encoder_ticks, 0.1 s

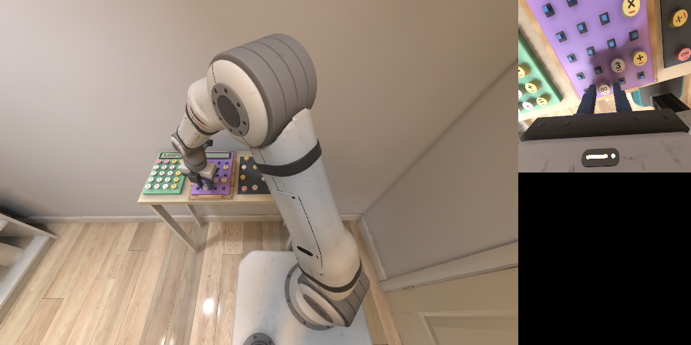R joints -49 26 111 0 42 60, 383 367 47, 0 1 -100, -20 -98 -1, 29. Torso joints 404. Camera -1 153 628, 62 2 -79, 3 -100 0
1496,2343,3316,2053,2529,2725,29,404

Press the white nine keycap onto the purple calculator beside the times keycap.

1498,2324,3312,2053,2551,2723,29,404
